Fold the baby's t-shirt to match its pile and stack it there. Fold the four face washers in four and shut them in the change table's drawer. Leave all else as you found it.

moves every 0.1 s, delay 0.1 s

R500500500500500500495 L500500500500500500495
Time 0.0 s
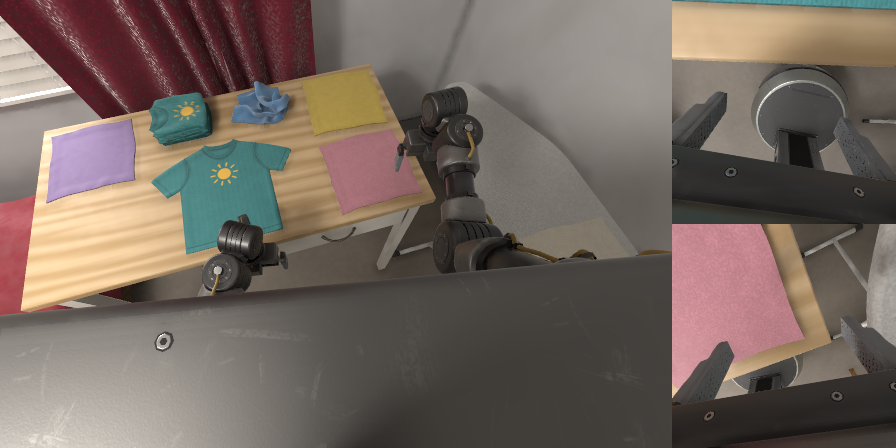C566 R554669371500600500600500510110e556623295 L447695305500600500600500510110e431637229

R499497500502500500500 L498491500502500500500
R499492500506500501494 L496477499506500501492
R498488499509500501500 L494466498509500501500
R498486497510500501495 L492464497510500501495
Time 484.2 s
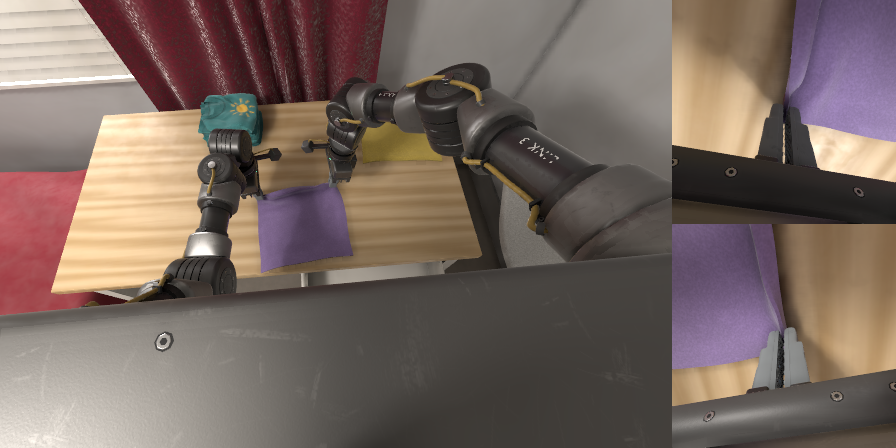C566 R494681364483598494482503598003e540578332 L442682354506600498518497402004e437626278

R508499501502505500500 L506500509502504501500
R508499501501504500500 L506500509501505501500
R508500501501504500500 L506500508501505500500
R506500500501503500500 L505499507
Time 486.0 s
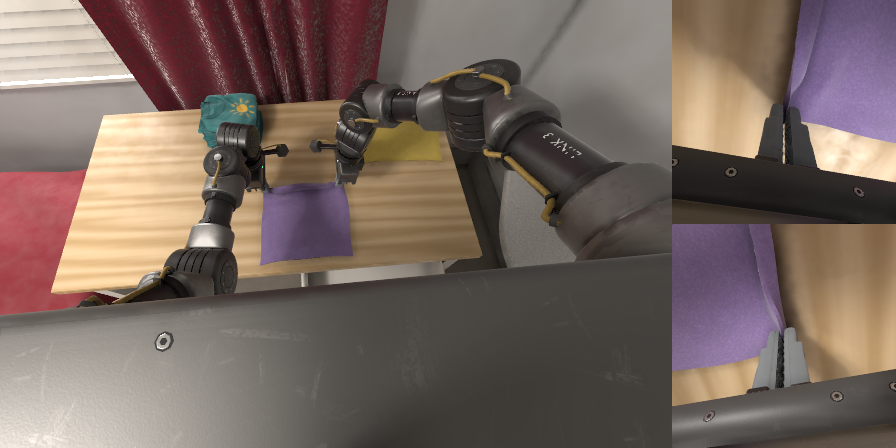C566 R499680364483599501490497599003e551577333 L445680359505600503510502401004e438624281

R501481489509501501500 L501481489509500501500
R501482489509501501500 L501483489509500501500
R501484489508501501500 L501485489509500501500
R501486489508501501500 L501486489508500501500
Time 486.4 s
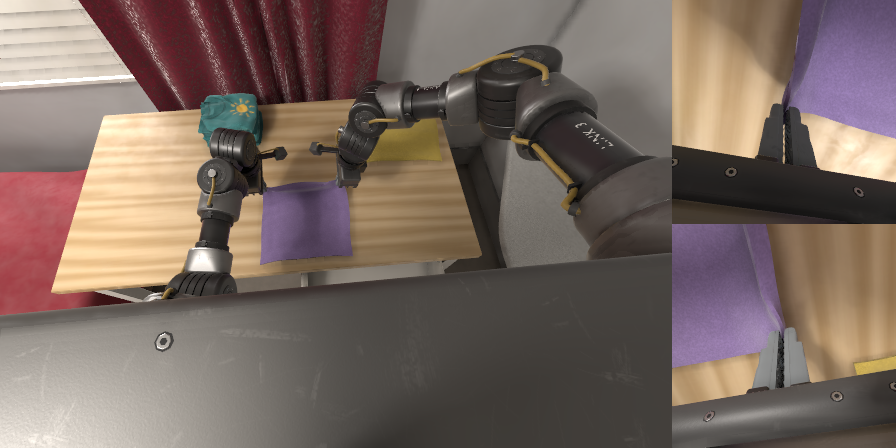C566 R499672361481597514492485598003e561573336 L445673356504599516510515402004e437629272

R501488488509500501500 L501487488508500501500
R502489486509500501500 L501488486508500501500
R502489484508501501500e508496501 L501489484508500500500
R502489483508501501500 L501490482508500500500
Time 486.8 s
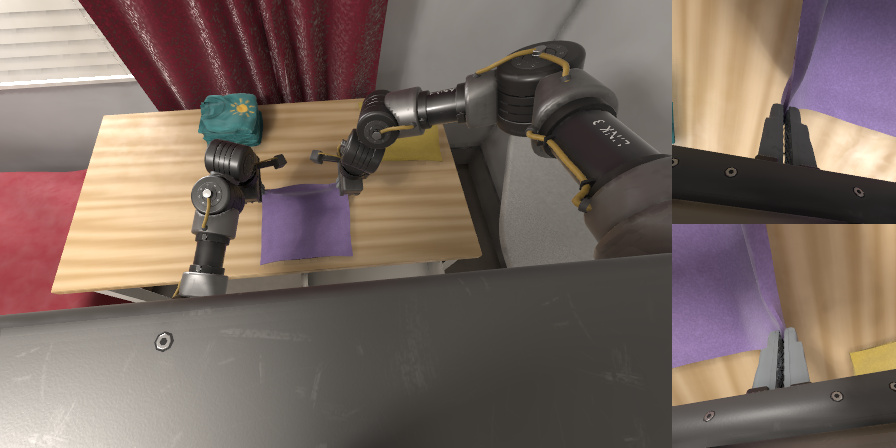C566 R499667355480595525493473596003e567572336 L446667350502596527510526404004e435632262

R501490481508501500500 L501491481508500501500
R502492480508501500500 L501492480508500501500
R502493479508501500500 L501493479508500501500
R502495479508500501500 L501494479508500501500
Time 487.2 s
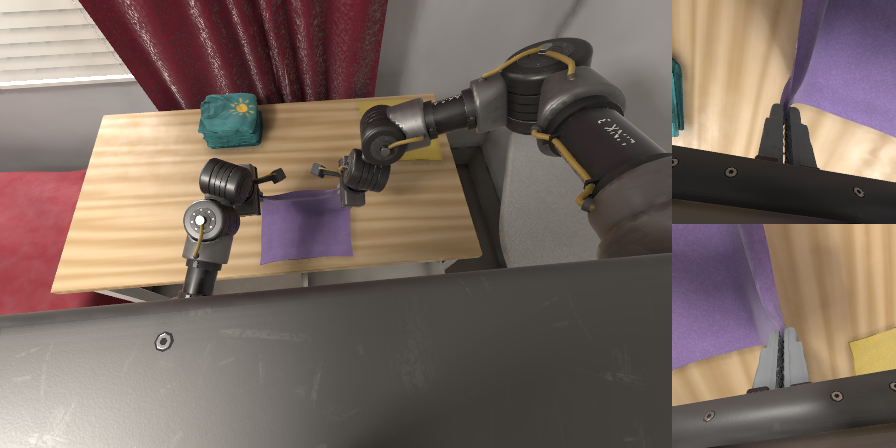C566 R500663348480591536495463593003e570571336 L447663342501593538510537408004e431635251

R502497479508500501500 L502496479508499501500
R502500480506501500500 L502500479506500500500
R502502480504501500500e492508498 L501503479504500500500
R502505480503500500500e493509497 L501506480502500500500
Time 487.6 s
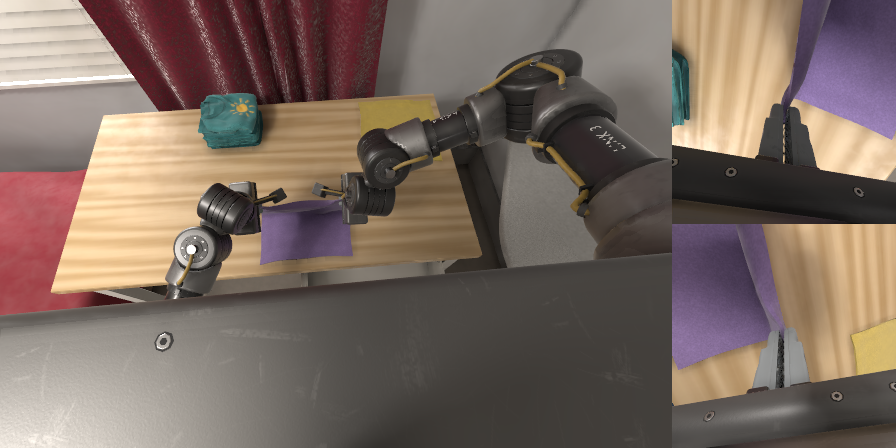C566 R501662340479587544496454589003e569574335 L447662334500589546510546412004e417635242

R503508479503500500500e494512496 L502508480502500500500
R502510480 L503509480502500500500
R502511480503500500500 L502510480503500500500
R502511482503500500500 L502511482
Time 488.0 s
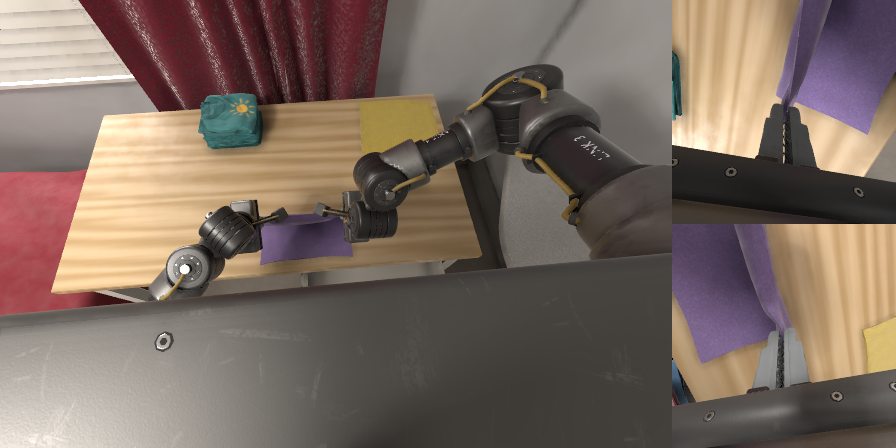C566 R502666331479586547496451587003e566579334 L448665326500587549510549414004e400631240

R501511483 L500513483502500500500
R502512485 L501513484500500500500
R502513486499500500500 L499514486498500500500e488492506
R502514488498500500500e498506497 L502515486497500499500e501504490
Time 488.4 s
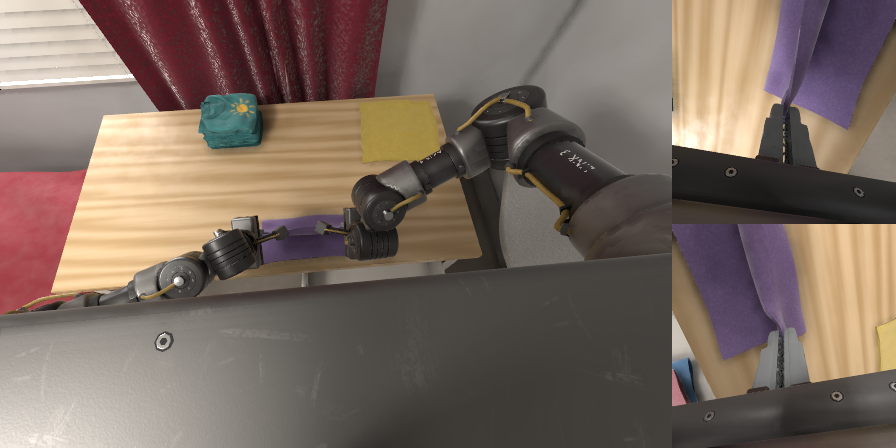C566 R502670324479585548496450586003e565585330 L449670319500586551510551414004e381619254

R502514488498500500500e498504498 L501515487498500500500e501502493
R502514489498500500500e498503498 L500515488497500500500e501502494
R501514491498500500500 L500514491e502503492
R501513494497500500500 L499512494498500500500e504505490
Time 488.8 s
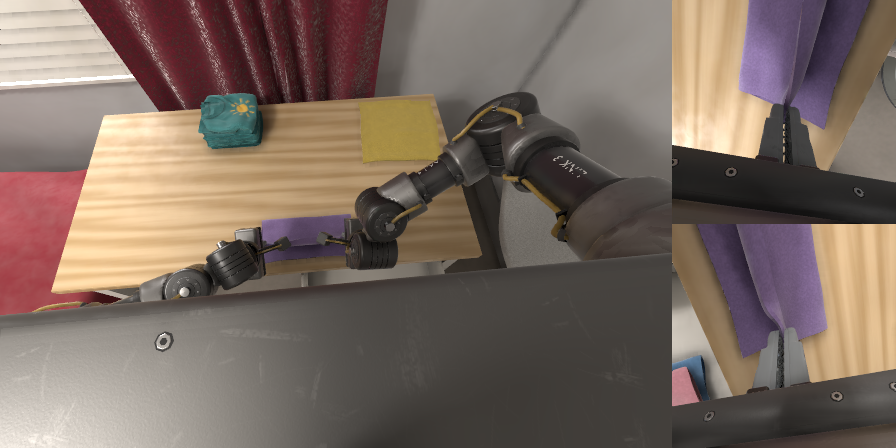C566 R503676320479586546496452588003e564588330 L449676314500588548510548413004e381620252

R501511496 L500512495497500500500e507507487
R501510496498500499500 L500510497e508507488
R501509497498499499500 L500509497498500500500e508506488
R501506498 L500506498e505504493
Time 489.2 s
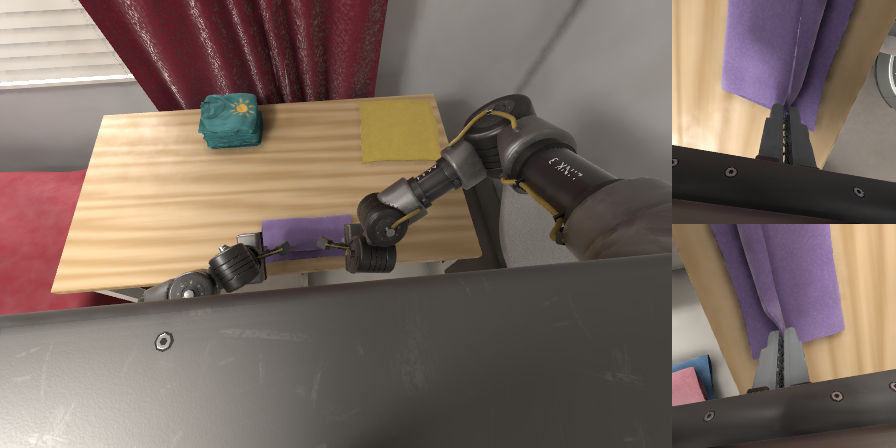C566 R503681318479588543495455589003e563588329 L449681312501589545510545411004e383623247

R501502500499500500500 L499502500499500500500e502501498
hold
hold
hold
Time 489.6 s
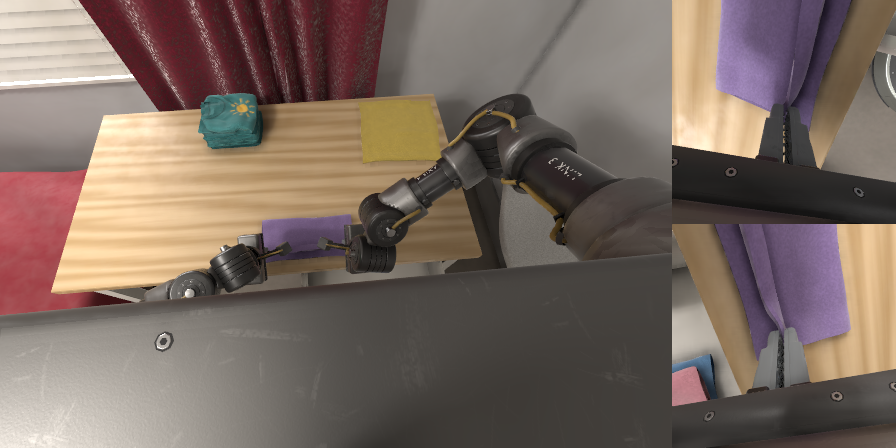C566 R503682318479588542495456590003e563588329 L449682312501590544510544411004e385624244

R500500499 L500500497
L499500494
L499500494
R500500499500500500510 L500500495500500500505
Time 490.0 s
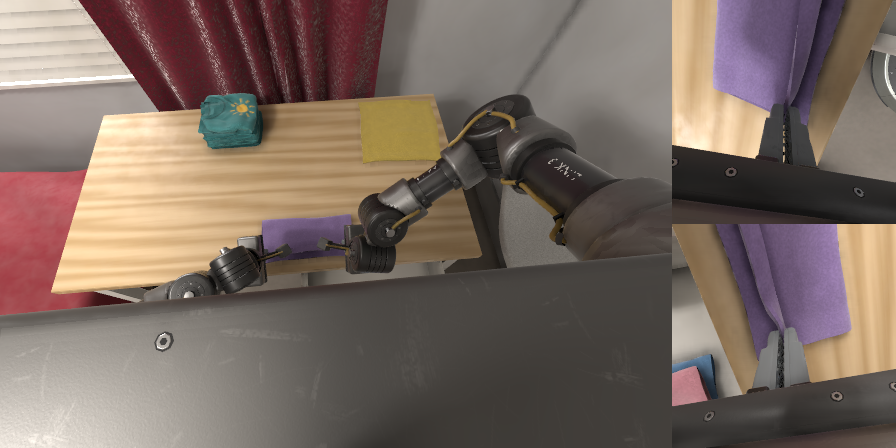C566 R503682318479588542495456590003e563589329 L449682311501590544510544411004e384623245

R500501497498500500505 L502500496498500500500
R501501496495500499511 L502500495495500500511
R501501496494500499500 L503500495494501499500
R501501495494499499510 L500501495494500500508
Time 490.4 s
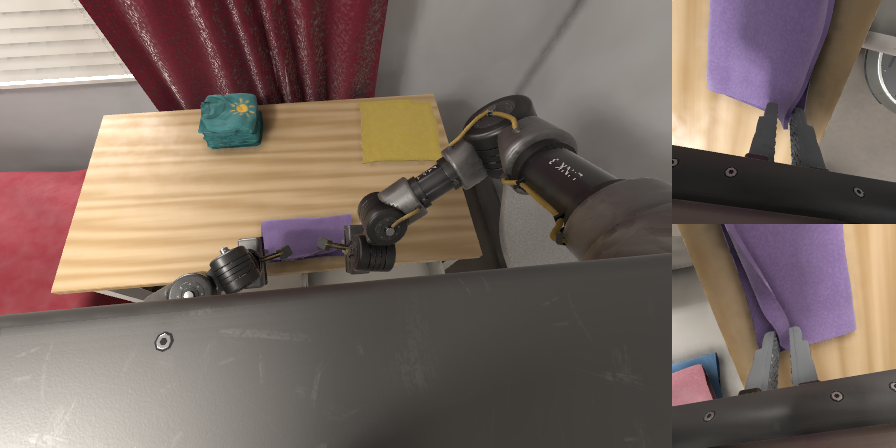C566 R503682317480590538495460592007e564589329 L450682309501592540510540409014e387625240

R500501495493499499500 L500500497493500500500
R500501496492499499508 L499500497492500500507
R500501496491499500500 L499501496491500499500
R501500495491499500507 L499501495492500500507
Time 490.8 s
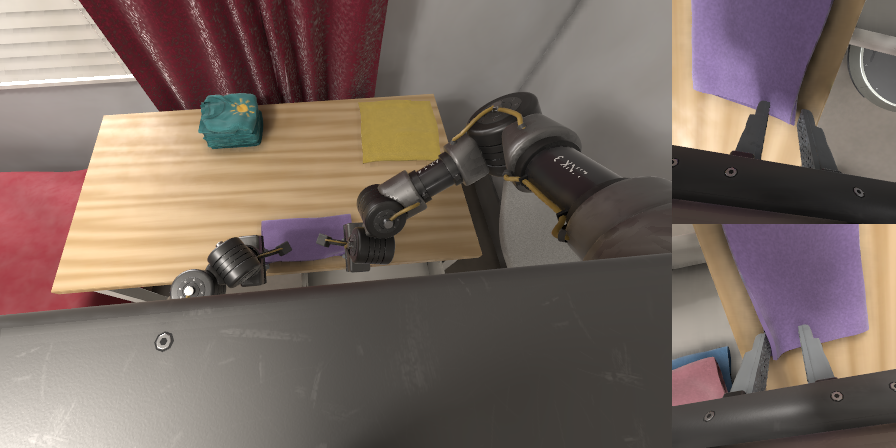C566 R503682315480594528493470595030e565588329 L450682307503595530510530405029e409633224

R501500495492500499500 L500500494493500500500
R501500495493500499507 L500500495493500500507e537502500
R499499496494499499500 L499500496493500500500e535501503
R500499497494499499500 L500500497494500500500e528501505
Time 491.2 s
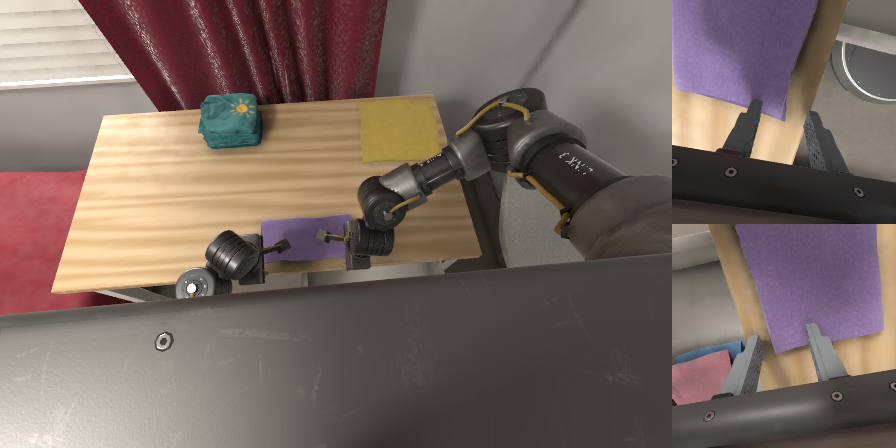C566 R503683313481596518492480598044e566586330 L450683305504598520510520402043e429636220

hold
L501499499
R500497499 L500496500
R499494499501500500500 L499493500
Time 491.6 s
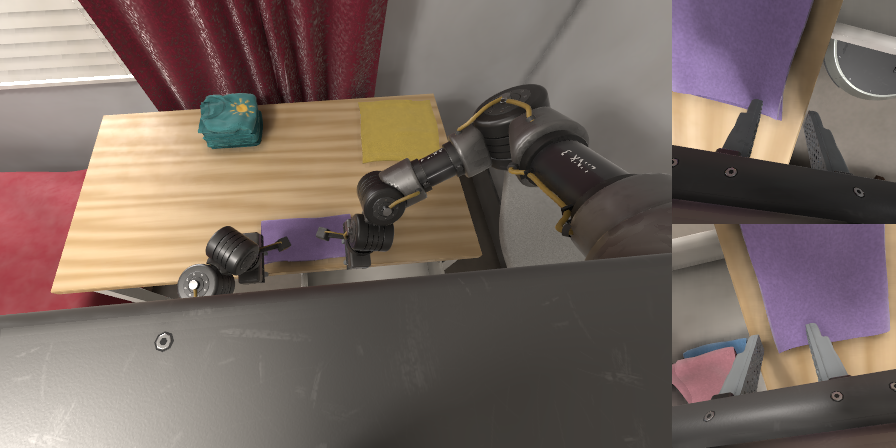C566 R503682312481597514491484598044e566585331 L450682304503599516510516402043e436636221

R499489500 L500489500501500500500
R500487500501500500500 L500487500
R501490501 L500490500501500500500
hold
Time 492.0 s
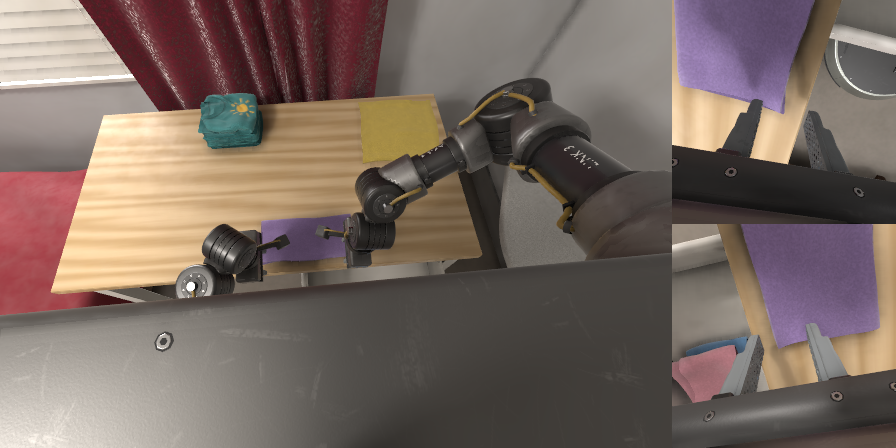C566 R503678312481597515492483598044e565583332 L450678304504598517510517402043e440635220

R500499500
L500500500
hold
hold
